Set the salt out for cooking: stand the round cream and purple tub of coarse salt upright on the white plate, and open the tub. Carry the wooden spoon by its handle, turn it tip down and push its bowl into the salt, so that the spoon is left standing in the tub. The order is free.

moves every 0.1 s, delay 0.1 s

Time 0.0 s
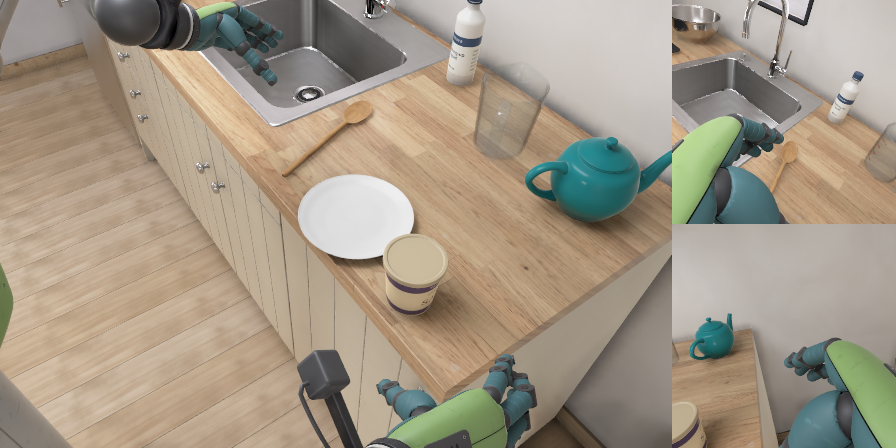C548 R528623312508566575597479508096t515488623i521606624m504606625r487607622l472604602e446656242 L474611433575566501503498400096t515512623i521394624m504394625r487393622l472396602e381579469

hold
Rt500499499i500502499
Rt500492497i500509496m500505498r500503499
Rt500484491i500518489m500514492r500510495l499505497
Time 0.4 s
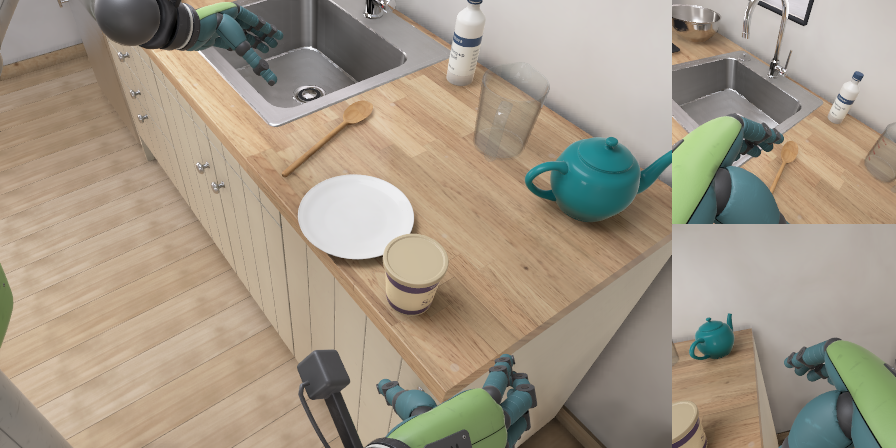C548 R528623312508566575597479508096t515488623i521606624m504606625r487607622l472604602e446656242 L474611433575566501503498400096t515512623i521394624m504394625r487393622l472396602e381579469

Rt500480487i500519488m500518488r500518489l499510493
Rt498483487i500517487m500518486r500518487l498517485
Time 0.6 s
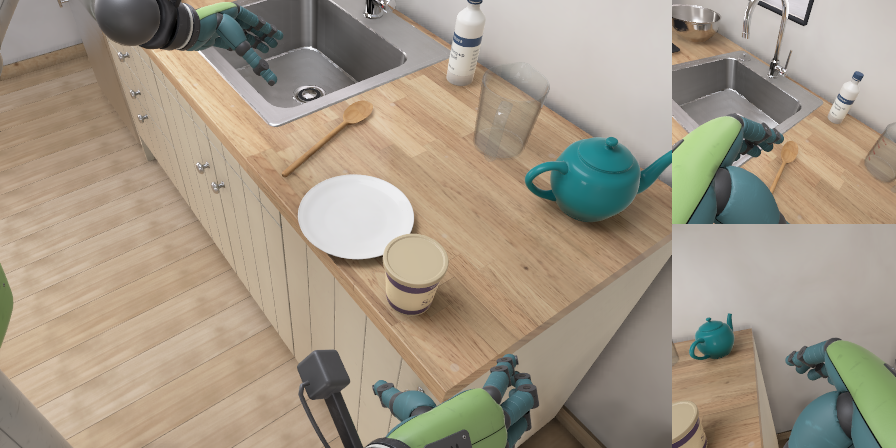C548 R528623312508566575597479508096t515477618i521617619m504615621r487613619l471607601e446656242 L474611433575566501503498400096t515512623i521394624m504394625r487393622l472396602e381579469

Rt500490490i500510490m500512489r500511491l499513488
Ri500505494r500508492
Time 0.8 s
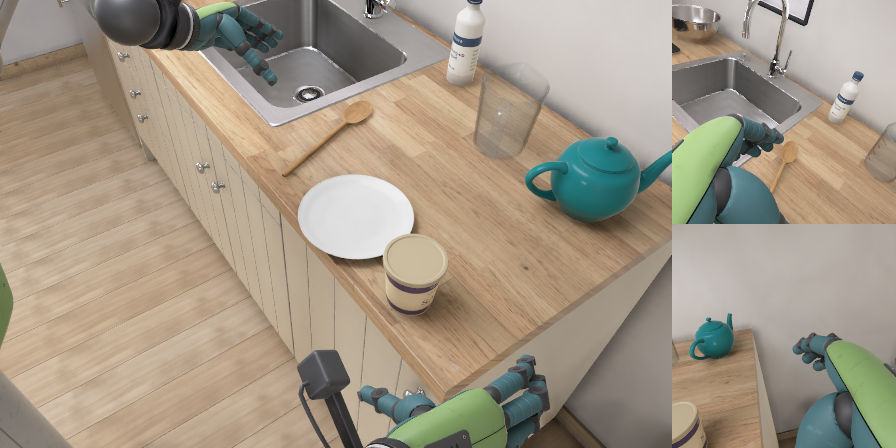C548 R528623312508566575597479508096t514466610i521627611m504626612r487625610l471617593e446656242 L474611433575566501503498400096t515512623i521394624m504394625r487393622l472396602e381579469

Rl500505495
Rm500501500l499505495
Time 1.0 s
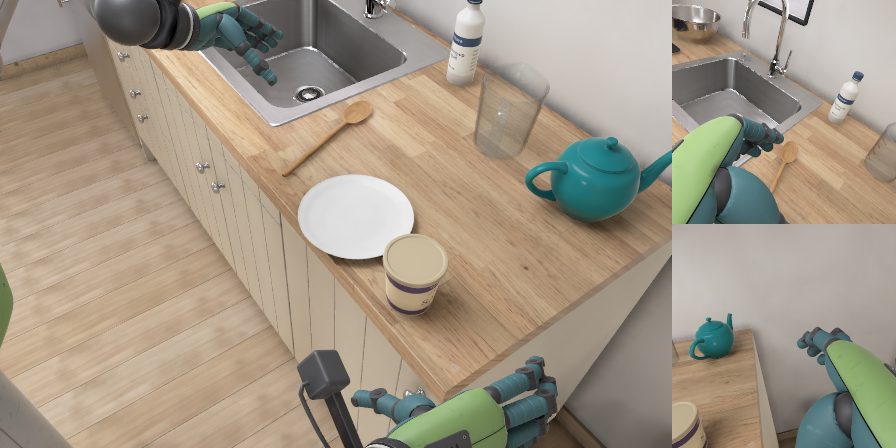C548 R528623312508566575597479508096t515464606i521629607m504630608r487629606l470620589e446656242 L474611433575566501503498400096t515512623i521394624m504394625r487393622l472396602e381579469

Rl499504495 L501501500
L503503500499501500500
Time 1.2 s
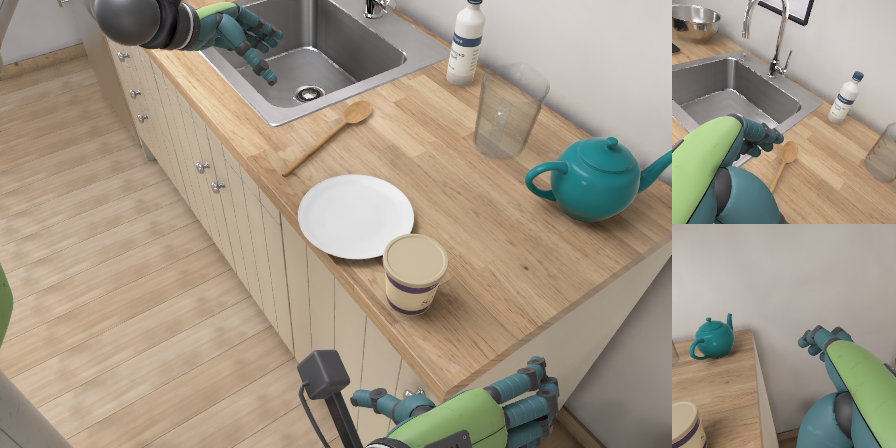C548 R527623312508566575597479508096t515464606i521629607m504631608r487631604l470624585e446656242 L475612433575566501503498400096t515512623i521394624m504394625r487393622l472396602e381579468

L507508501498503500500
L512513501496506500500
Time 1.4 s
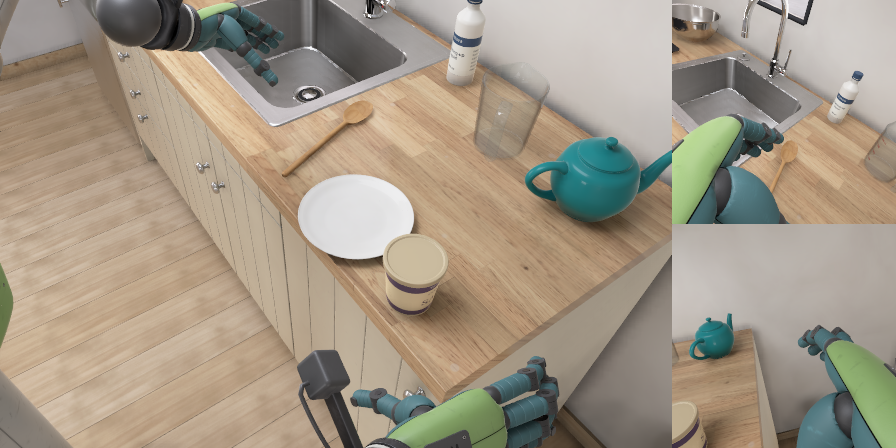C548 R527623312508566575597479508096t515464606i521629607m504631608r487631604l470624585e446656242 L476613433575566498501496400096t515512623i521394624m504394625r487393622l472396602e381581469

L516518499496508500500
L520524497495510499500
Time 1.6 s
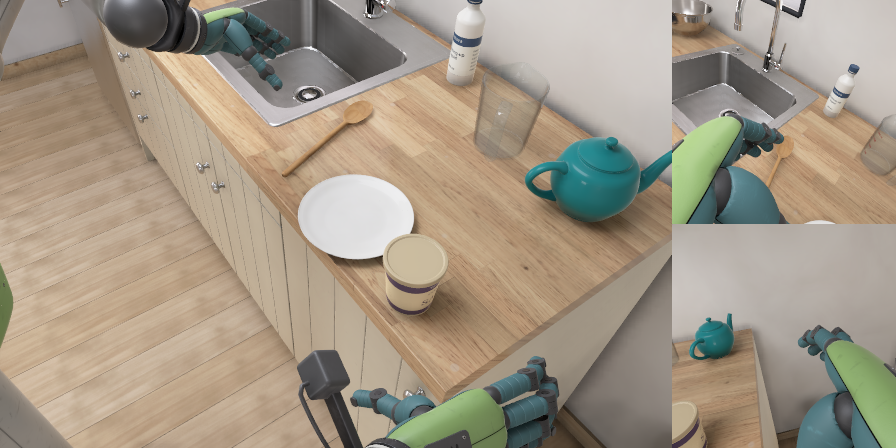C548 R527623312508566575597479508096t515464606i521629607m504631608r487631604l470624585e446656242 L478616433575566493496493400096t515512623i521394624m504394625r487393622l472396602e381587470

L523529495495512498500e502551503
L526532491496514498500e504555500
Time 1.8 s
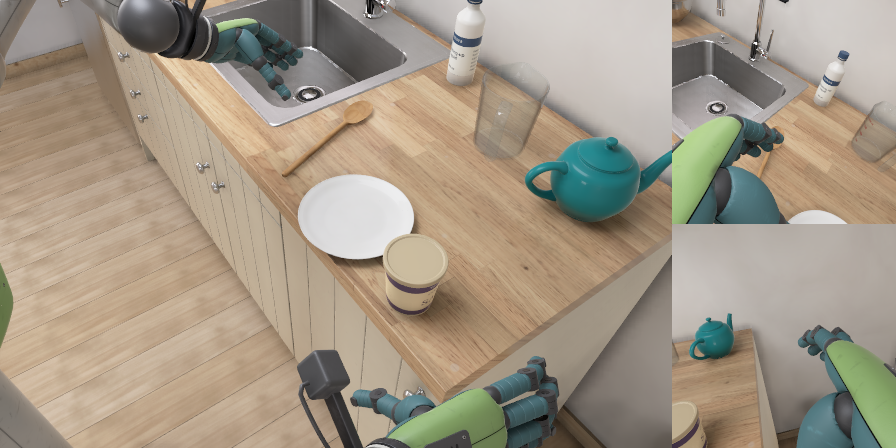C548 R528623312508566575597479508096t515464606i521629607m504631608r487631604l470624585e446656242 L483621432575565485489490401096t515512623i521394624m504394625r487393622l472396602e381598471

L527535484497516497500e506556496
L529535477497517496500e508557491
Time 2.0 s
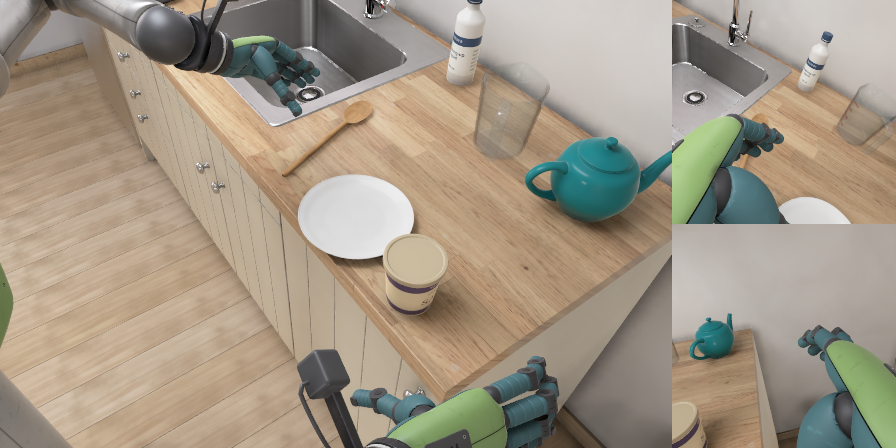C548 R527623312508566574597479508096t515464606i521629607m504631608r487631604l470624585e446656242 L489628430574563475478488403096t515512623i521394624m504394625r487393622l472396602e383610470

L528538472499518495500e510557487
L526536465500518494500e512554483
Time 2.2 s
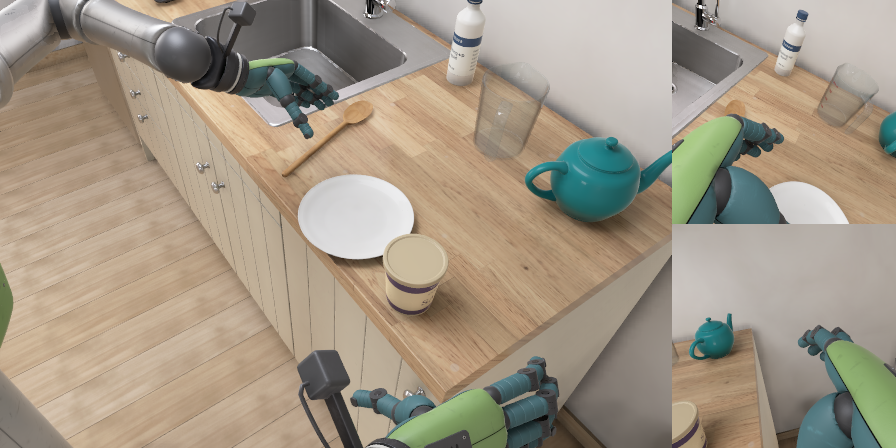C548 R527623312508566574597479508096t515464606i521629607m504631608r487631604l470624585e446656242 L495636424572560464465487407096t515512623i521394624m504394625r487393622l472396602e385622467

L523533460501517494500e513550480
L521528458502517494500e514545479
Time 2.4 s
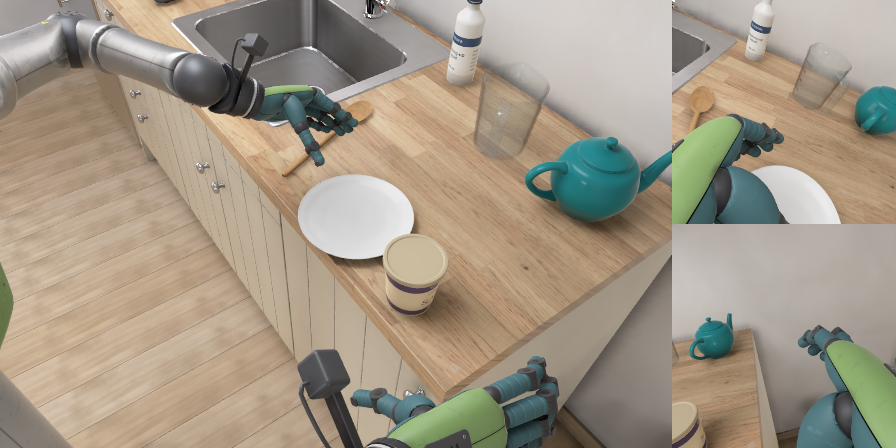C548 R527623312508566574597479508096t515464606i521629607m504631608r487631604l470624585e446656242 L501643416569557455452489413096t515512623i521394624m504394625r487393622l472396602e388633463

L517524457502516494500
L513519461502513494500
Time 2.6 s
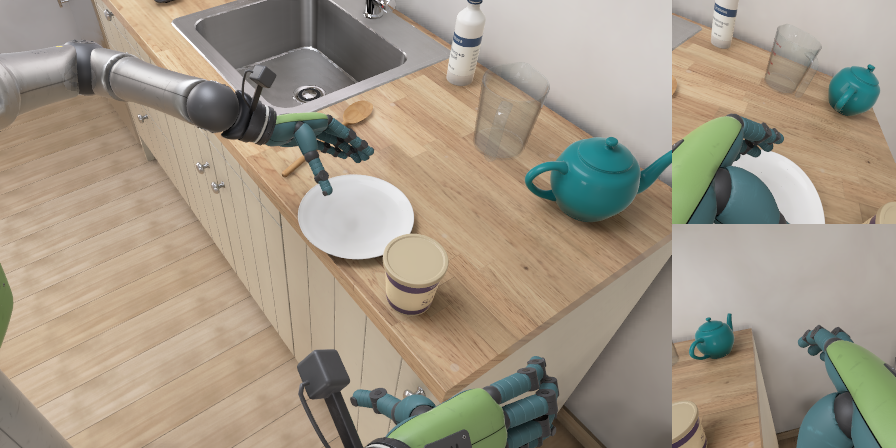C548 R528623312508566574597479508096t515464606i521629607m504631608r487631604l470624585e446656242 L506650405564554446439494421096t515512623i521394624m504394625r487393622l472396602e391641459

L509514467502510494500
L506509476502507496500
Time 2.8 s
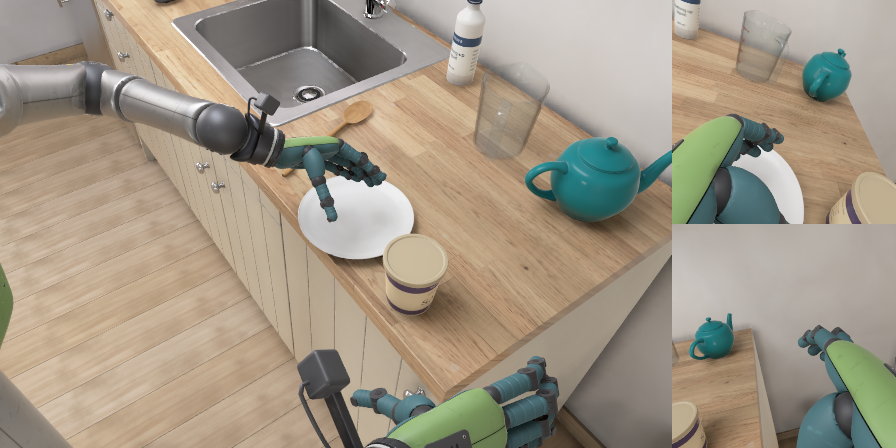C548 R528623312508566574597479508096t515464606i521629607m504631608r487631604l470624585e446656242 L508653397562553442433498426096t515512623i521394624m504394625r487393622l472396602e393647455

L503504485501504497500
L501501495500502499500
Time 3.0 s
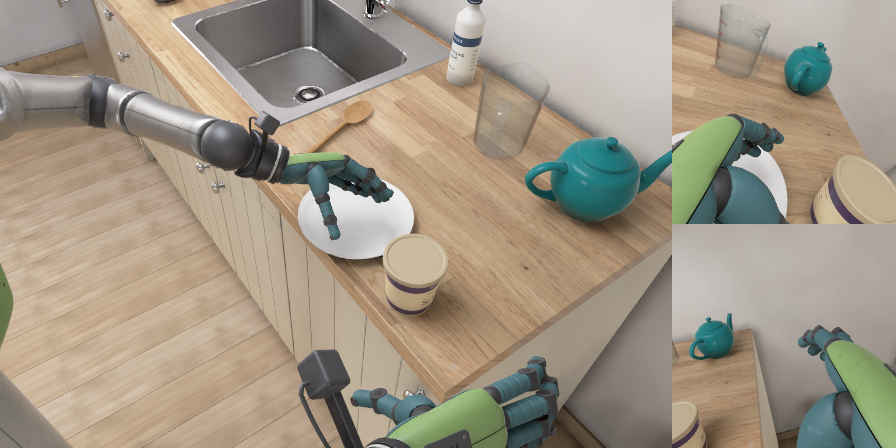C548 R528623312508566574597479508096t515464606i521629607m504631608r487631604l470624585e446656242 L509654394562552441431500428096t515512623i521394624m504394625r487393622l472396602e394649453

L500501499
hold
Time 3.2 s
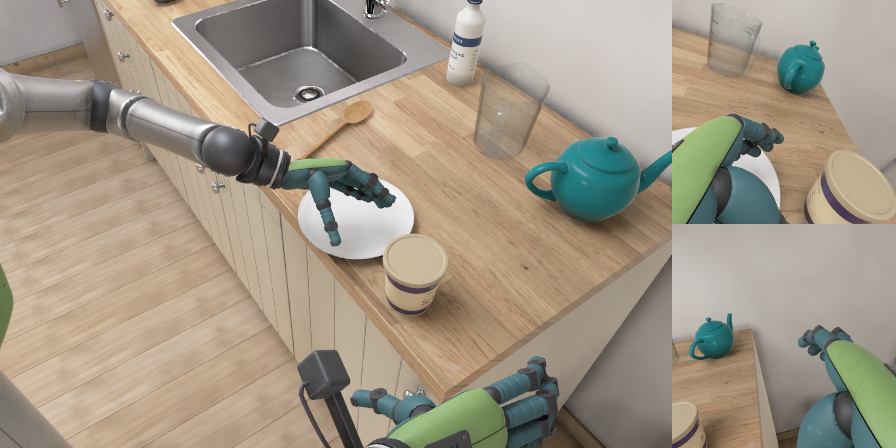C548 R528623312508566574597479508096t515464606i521629607m504631608r487631604l470624585e446656242 L509654393561552440430500429096t515512623i521394624m504394625r487393622l472396602e394649453

hold
L505502495
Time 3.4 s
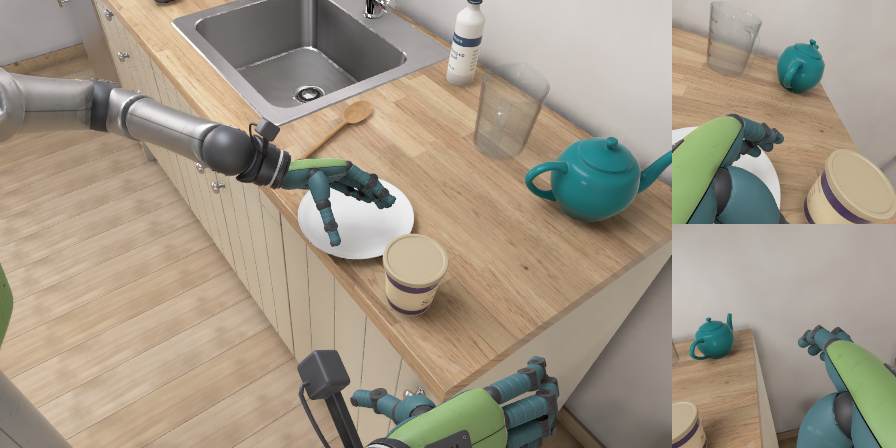C548 R527623312508566575597479508096t515464606i521629607m504631608r487631604l470624585e446656242 L509654393561552440430500429096t515512623i521394624m504394625r487393622l472396602e394649453

L511505488
L518508481
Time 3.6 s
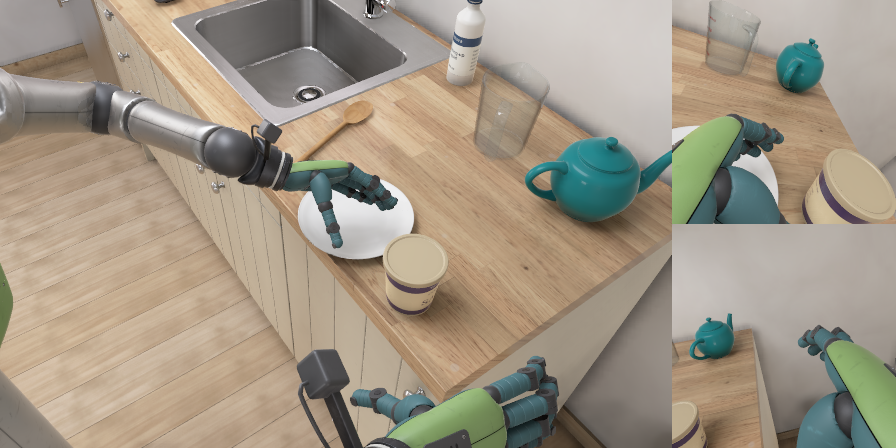C548 R528623312508566574597479508096t515464606i521629607m504631608r487631604l470624585e446656242 L512655391561552440430500429096t515512623i521394624m504394625r487393622l472396602e397652451

L522510477
L524513475
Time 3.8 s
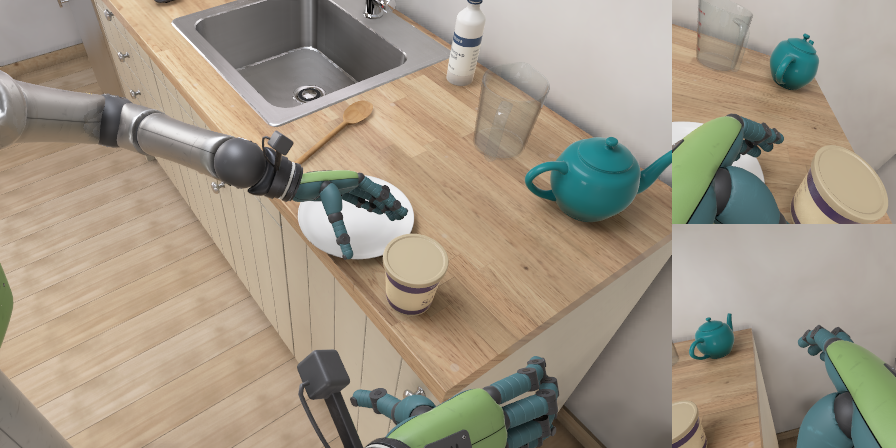C548 R527623312508566574597479508096t515464606i521629607m504631608r487631604l470624585e446656242 L516657386561552440430500429096t515512623i521394624m504394625r487393622l472396602e402656445

L523515476
L520515479
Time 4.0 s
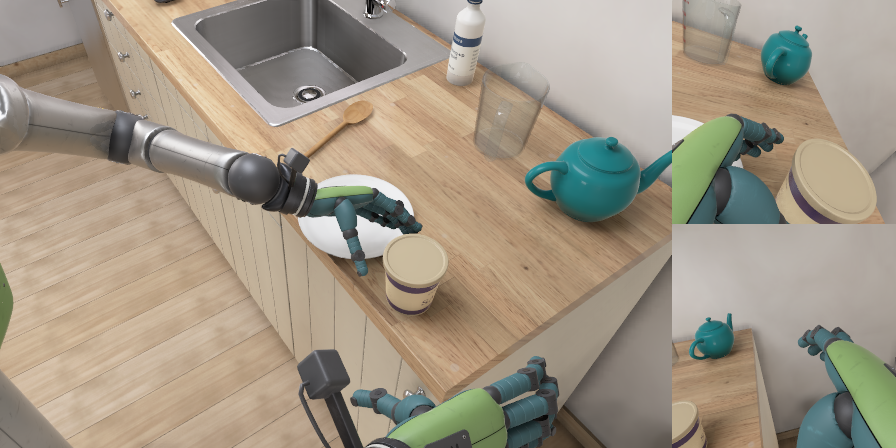C548 R528623312508566574597479508096t515464606i521629607m504631608r487631604l470624585e446656242 L522661381561552440430499429096t515512623i521394624m504394625r487393622l472396602e407660439

L517514482e514510481
L513512486e511506486
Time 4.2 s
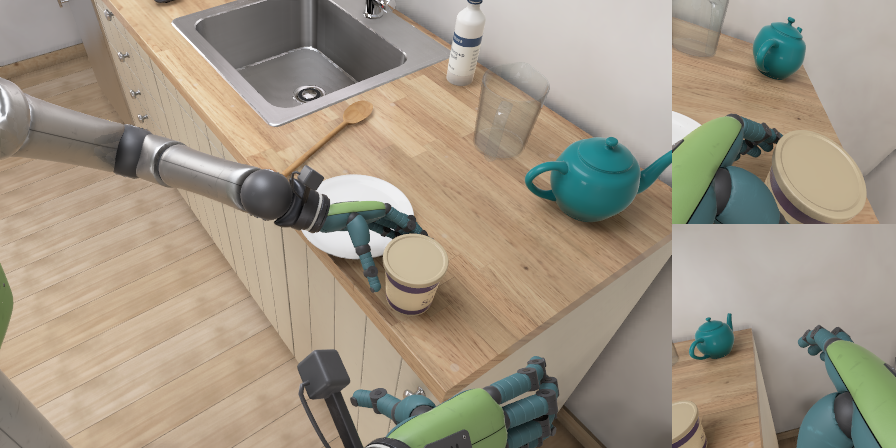C548 R528623312508566574597479508096t515464606i521629607m504631608r487631604l470624585e446656242 L526664377561552440430499429096t515512623i521394624m504394625r487393622l472396602e410662435

L509508490
L504505495
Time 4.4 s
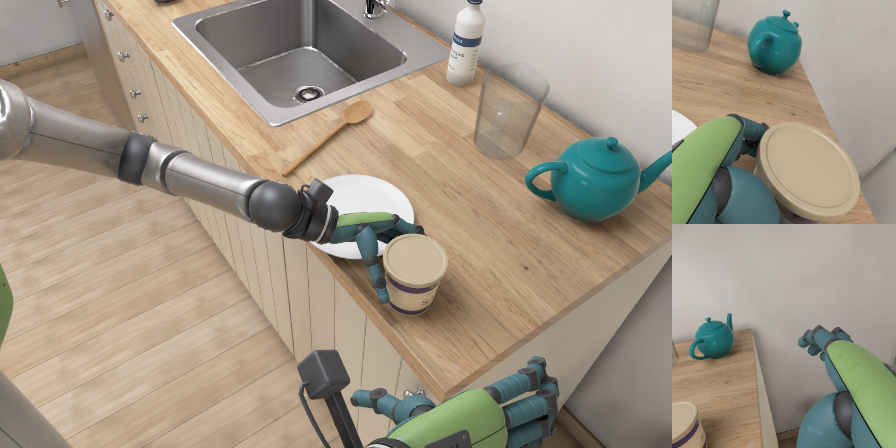C548 R528623312508566574597479508096t515464606i521629607m504631608r487631604l470624585e446656242 L528666375561552440430499429096t515512623i521394624m504394625r487393622l472396602e412663433

hold
hold
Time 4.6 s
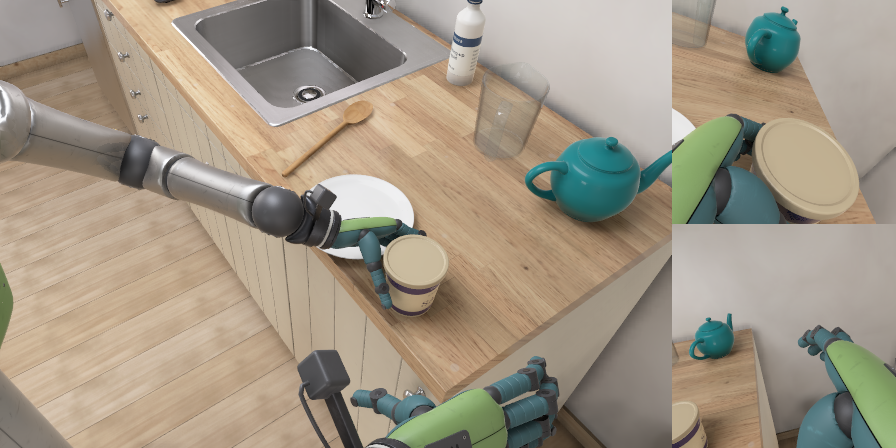C548 R528623312508566574597479508096t515464606i521629607m504631608r487631604l470624585e446656242 L528666374561552440430499428096t515512623i521394624m504394625r487393622l472396602e413664432

hold
R501500506498500500500t500505505i500495505m500494505r500494505l502495506 Lt500496501i500505501m500505500r500505500l500503502
R502499512496499500500t500511509i500489509m500488509r500489510l502490511 L500500500
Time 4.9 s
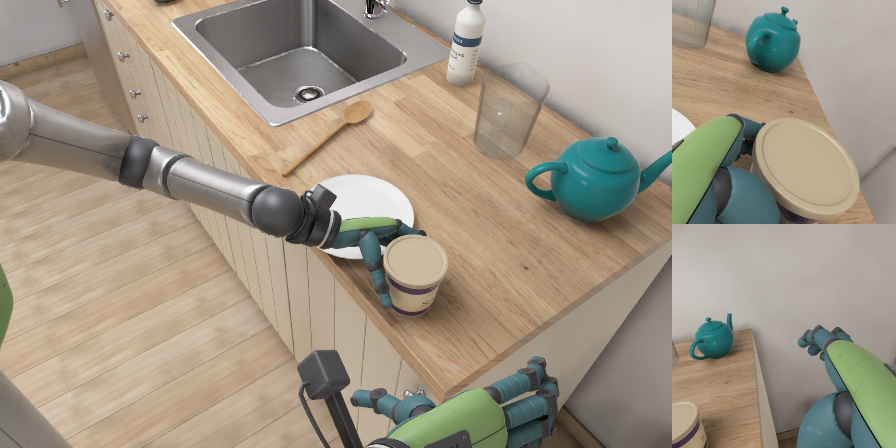C548 R528623313508566574597479508096t515464606i521629607m504630608r487631604l470624585e447656242 L528666374561552440430499428096t515512623i521394624m504394625r487393622l472396602e413664432

R503498521493498500500t500511509i500489509m500488510r500489510l502489511 Li500505501m500505500r500505500l500503502
R504497529490498500500t500509507i500488509m500488509r500488509l501494506 Lt500493500i500506500m500505500r500505500l500504502
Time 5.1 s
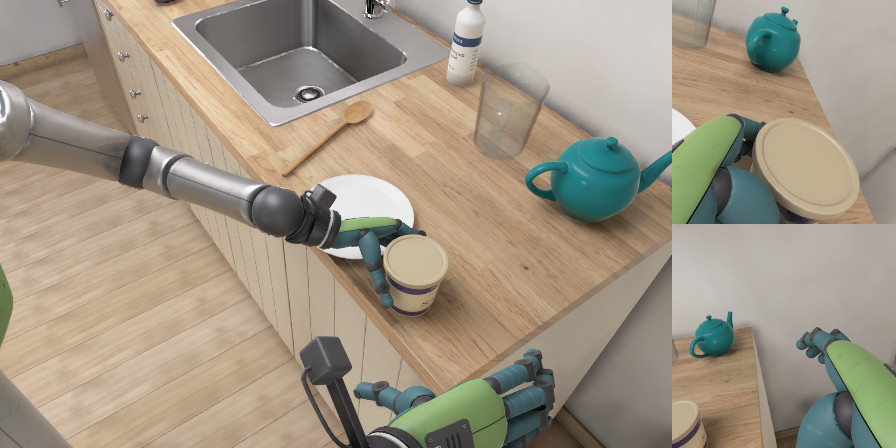C548 R528623317507571571597480511096t515472614i521621614m504621616r487622613l472615594e449654244 L528666374561552440430499428094t515508624i521400625m504399625r488398622l472399604e412664432

R505496537488497500500t500506504i500493505m500495503r500494504l500495504 Lt500494500m500505500r500505500
R506496540487497500500t500505503m500495503r500494503 Lt500495500i500504500m500505500r500505500l500503502
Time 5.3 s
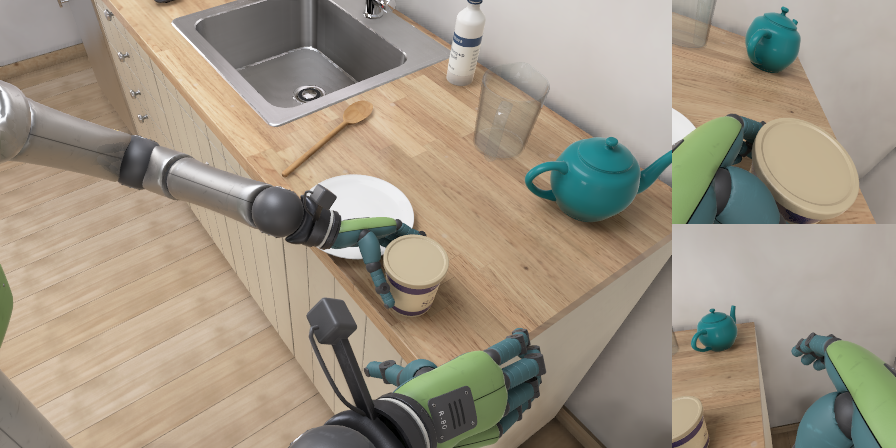C548 R529622325505577564597481515096t515477617i521615619m504615620r487616617l472612597e455650249 L528666374561552440430499428085t515503624i521404625m504402625r488402622l472401605e413664432

R507496541486497500500t500504502i500497502 Lt500495500i500505500m500505500r500505500
R506496542485497500500t500501501i500499501m500499501e526468524 Lt500494500i500505500m500505500r500505500l500502501
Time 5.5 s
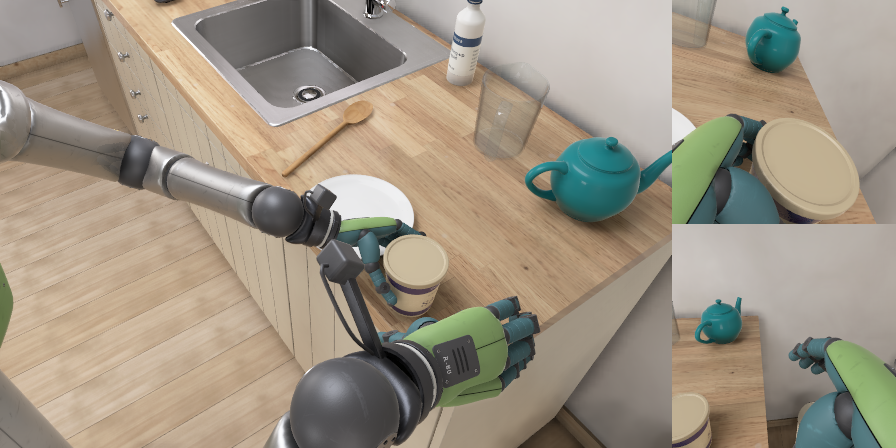C548 R530622332504581558597482518096t515479618i521614619m504614621r487614617l472609599e460644255 L528666374561552440430499428083t515502624i521405625m504404625r488404622l472402606e413664432

R505496542486497500500t500500499i500494503m500496501e525460518 Lt500494500m500505500r500505500l501505502
R505497541486497500500t500498499i500499500m500499500e523457518 Lt500499500i500499500m500505500r500505500l500505502
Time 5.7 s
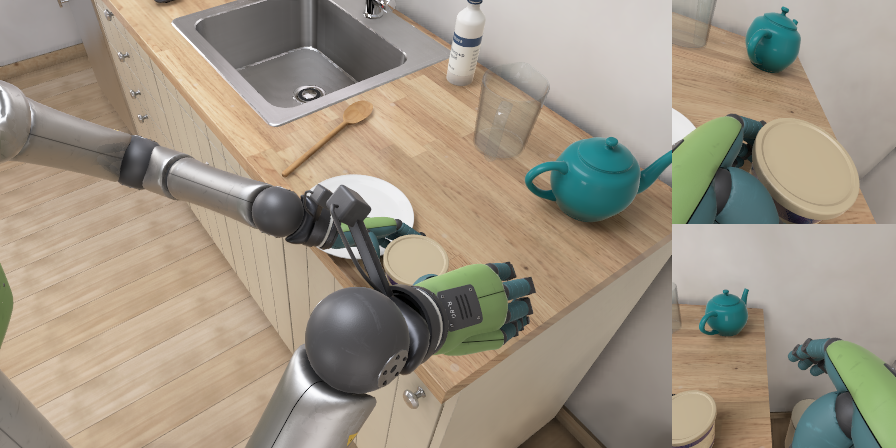C548 R531621341503588548596484522096t515480619i521613620m504613622r487613618l472608600e465636259 L528666374561552440430499428076t515499624i521408625m504407625r488407622l472404607e413664432

R505500540486497501500t500503501i500498501m500498501e519462526 Lm500505500r500505500
R504502540486497501500t500510503i500496501m500498501 L500499501t500495500i500503500m500501500r500505500l500505501
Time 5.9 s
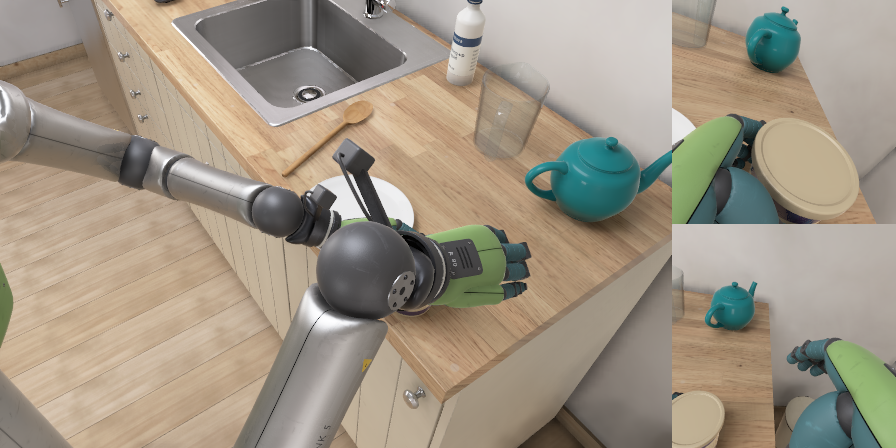C548 R532621349502592538596487526096t515480618i521610621m504611622r487613618l472608600e470627265 L528666374561552440430499428076t515499624i521407625m504409625r488410622l472408608e413664432

R502504539486496500500t500501501i500501500m500501500 L500497503501502500500t500486501i500507501m500501500
R500505538486496499500t500499500i500502499 L500493505501505500500t501479500i500510501m500503500
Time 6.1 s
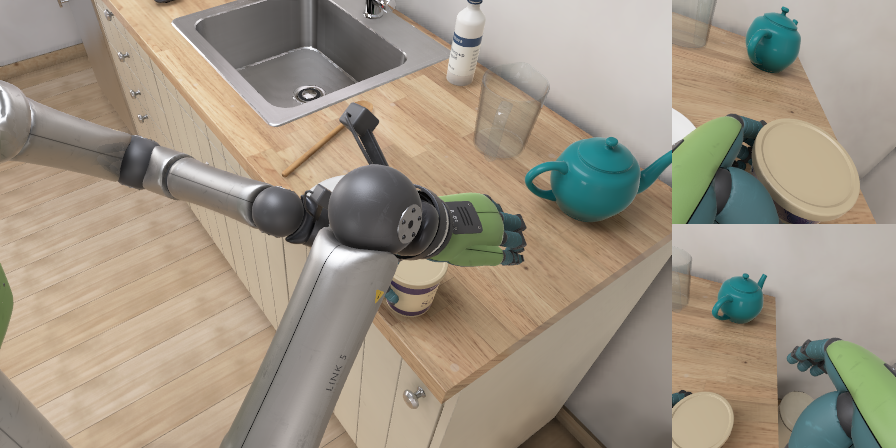C548 R532622357500596528595491530096t515486620i521608622m504610623r487613618l472608600e472621274 L528666374561552440430499429075t515498624i521408625m504409625r488412622l472411609e413663433

R497508536487497500500e504472532 L500489508501508501500t501478500i500510501m500505500r500503500
R496511532488497500500e504468525 L500486511501510501500t501480499i500511500
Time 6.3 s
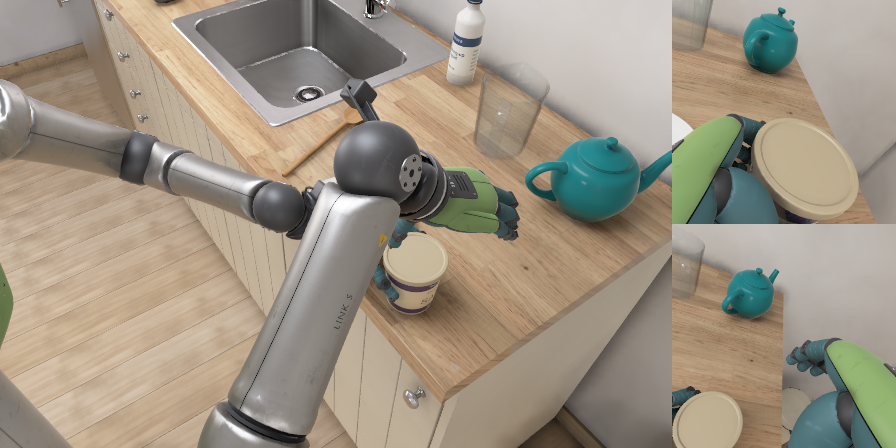C548 R532623365500598518594494534096t515483620i521611621m504612622r487613618l472609599e472615281 L528664376558552438427500432072t515496625i521408626m504409625r488412622l472412609e413660437

R496511525489497500500t500499500e502473521 L500485511501511501500
R495511520491498500500e500479519 L500486511501510501500m500506499r500503500
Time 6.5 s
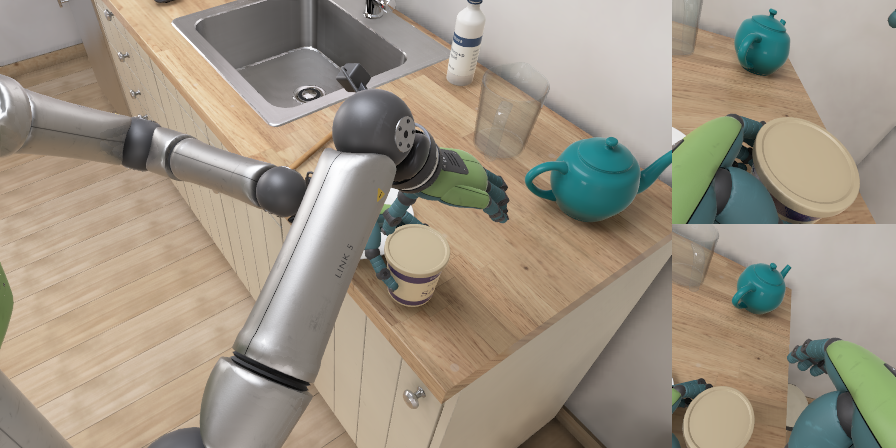C548 R530627372500600507593498536096t515482620i521612621m504612622r487613618l472609599e473609286 L528660378551554433420500440071t515495625i521408625m504409625r487414622l472412609e414654442

R496509514494499500500e499486513 L500489508501507501500i500512500r500503500
R498506508496499500500e499491508 L500493505501505501500
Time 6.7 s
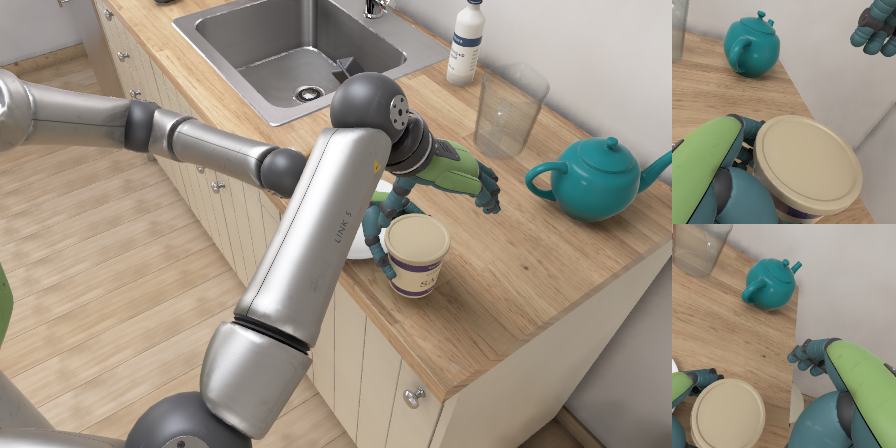C548 R530628375500600502593499537096t515481620i521612621m504612622r487613618l472609599e472606289 L528658380547554431417500444070t515494625i521409625m504409625r487414622l472412609e414650446

R498503504 L500497503
R499501502 Lr500501500
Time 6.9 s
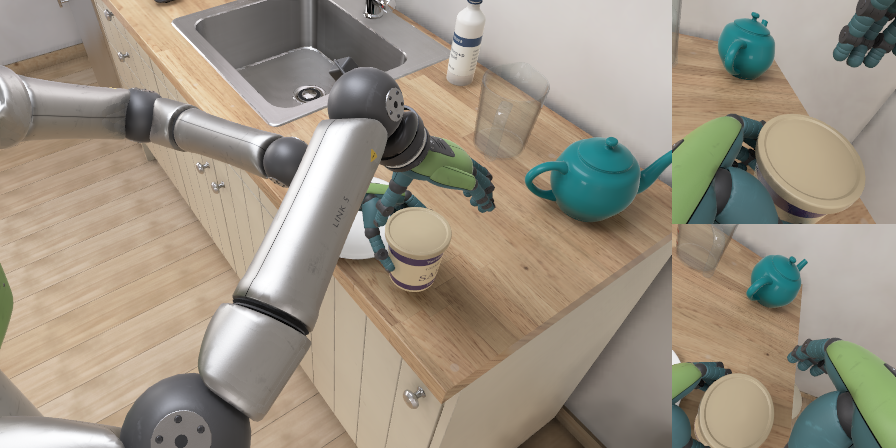C548 R529629376500600500593500538096t515481620i521612621m504612622r487613618l472609599e472605290 L527657380545555430416500446070t515495625i521409625m504410625r487415622l472412609e414648447

hold
hold
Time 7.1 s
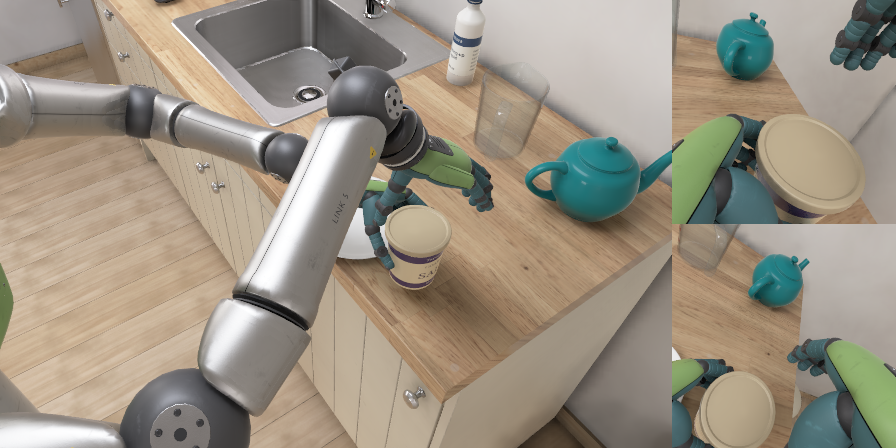C548 R529630376500600500593500538096t515481620i521612621m504612622r487613618l472609599e472605291 L527657380545555430415500447070t515495625i521409625m504410625r487415622l472412609e414648447

R499507504e500498500 L500499500501500501500
R498516509e500496502 L500499500502500501500
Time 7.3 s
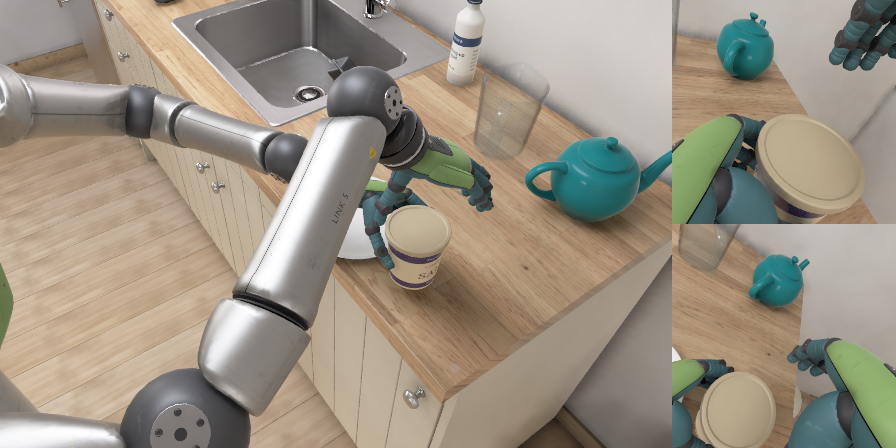C548 R529631377500600500593500538096t515481620i521612621m504612622r487613618l472609599e472604291 L527657380544556430415500447070t515495625i521409625m504410625r487415622l472412609e414648447

R498522512501500500500e500496503 L500499501502500501500
R498525512501500501500e500496503 L499500501502500501500
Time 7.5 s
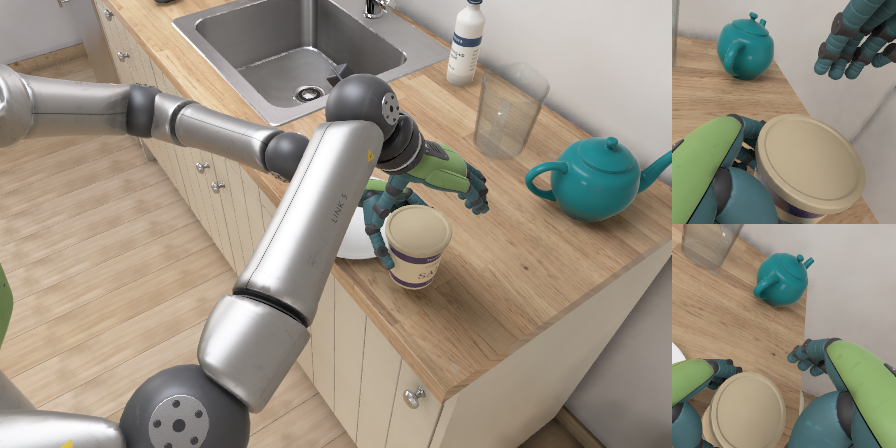C548 R528635380500600500593500538096t515481620i521612621m504612622r487613618l472609599e472604291 L527657381544557431415500447070t515495625i521409625m504410625r487415622l472412609e415647447

R498525508501500501500e500497502
R498522505e500498500
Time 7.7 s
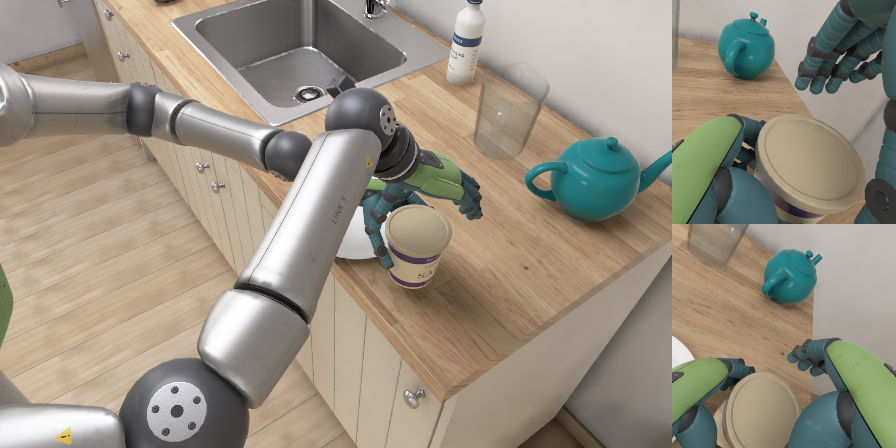C548 R528641382499600501593500538096t515481620i521612621m504612622r487613618l472609599e472603292 L527657381543558431415500447070t515495625i521409625m504410625r487415622l472412609e415647448

R499518502e500499499
R500514500e500500499
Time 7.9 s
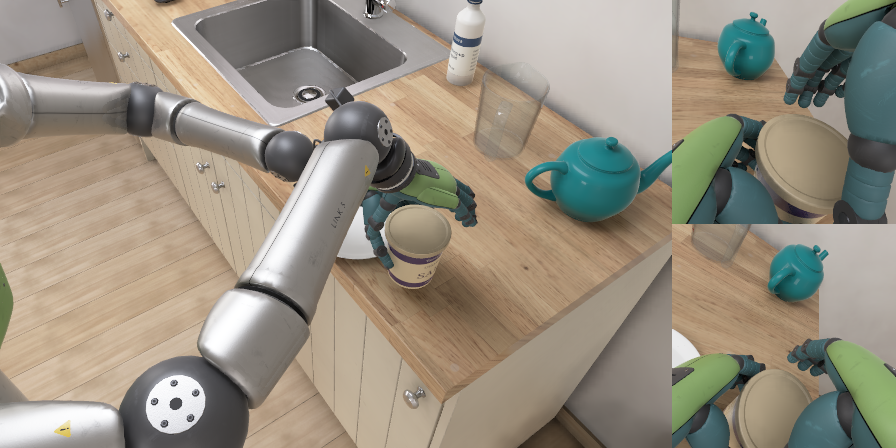C548 R528645382499600501593500538096t515481620i521612621m504612622r487613618l472609599e472602292 L527657381543558431415500447070t515495625i521409625m504410625r487415622l472412609e415647448

R500508500e500501499
R500503500
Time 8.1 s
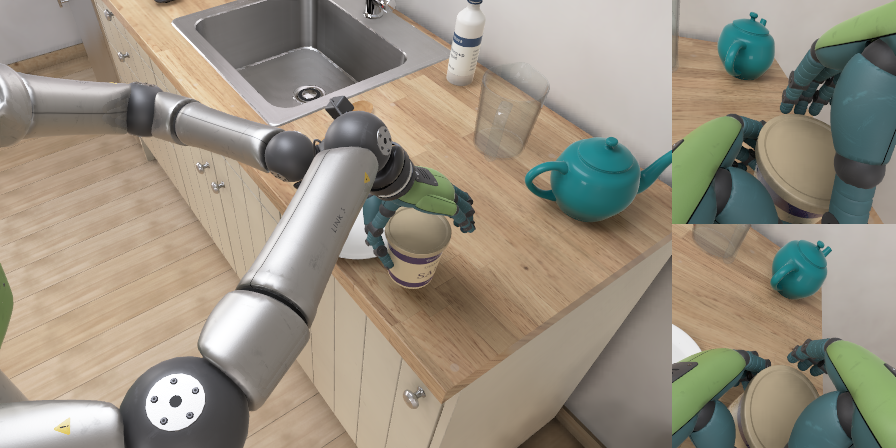C548 R528647382499600501593500538096t515481620i521612621m504612622r487613618l472609599e472603292 L527657381543558431415500447070t515495625i521409625m504410625r487415622l472412609e415647448

hold
hold
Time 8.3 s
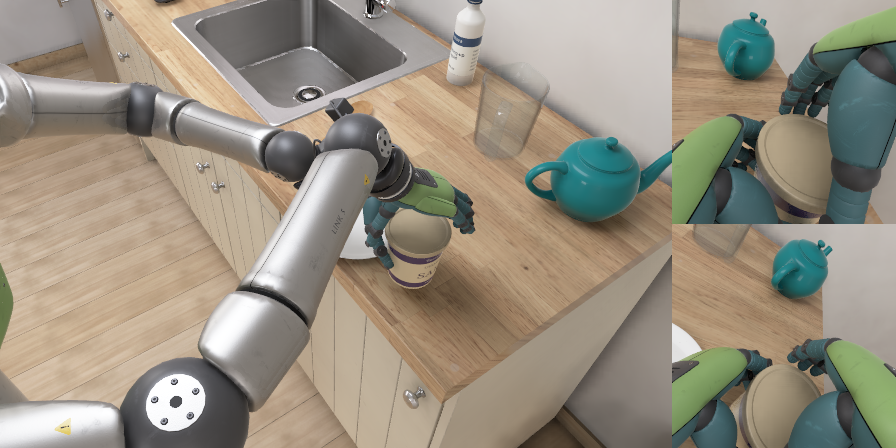C548 R528647382499600501593500538096t515481620i521612621m504612622r487613618l472609599e472603292 L527657381543558431415500447070t515495625i521409625m504410625r487415622l472412609e415647448

Rt500504502i500498501m500497502r500498501l500494504 Lt503478499i499513500m501506500
Rt500506503i500496503m500495503r500496503l500493505 Lt503472497i499516500m501508500
Rt500506503m500495503
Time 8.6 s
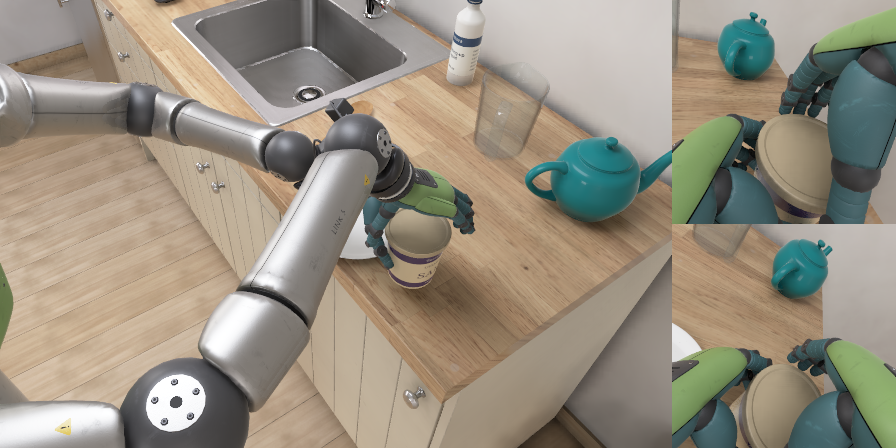C548 R528647382499600501593500538096t515483621i521611621m504611623r487612618l472606601e472603292 L527657381543558431415500447070t515494625i521409625m504410625r487415622l472412609e415647448

Rt500506503i500495503m500495502r500496503 Lt502470496i499518499m500510499r501504500l500502500
Rt500505502i500493503m500494501r500494501
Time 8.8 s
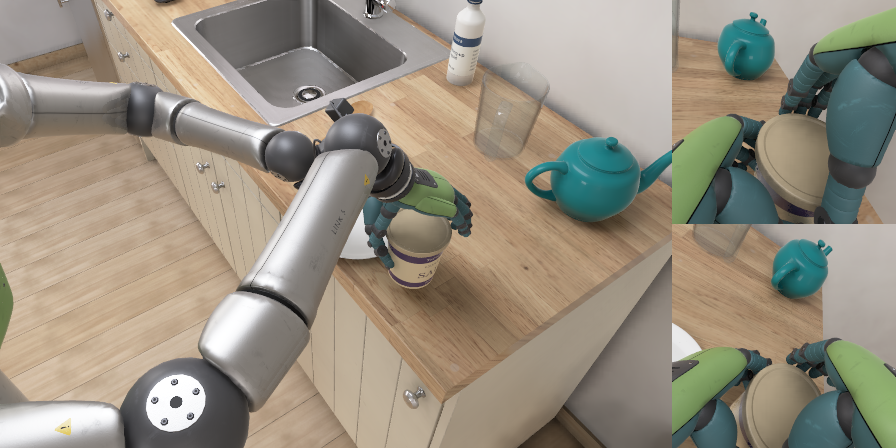C548 R528647382499600501593500538096t515487623i521609623m504608625r487610621l472602604e472603292 L527657381543558431415500447069t516494625i521409625m504410625r487415622l472412609e415647448

Rt500504501i500498501m500495500r500493501
Rt500503501m500495500l500504498
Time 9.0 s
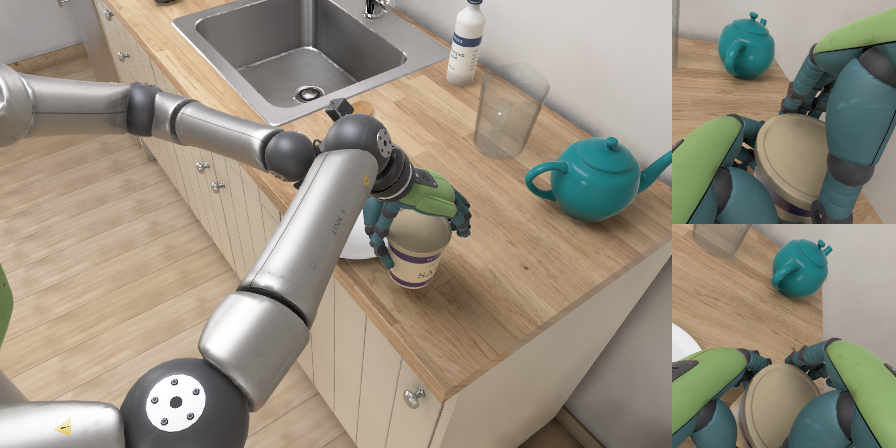C548 R528647382499600501593500538096t515490624i521605624m504603625r488604622l472602604e472603292 L527657381543558431415500447069t515494625i521410625m504411625r488416622l472414609e415647448

Rt500501501m500495500r500495500
Rm500495500r500495500
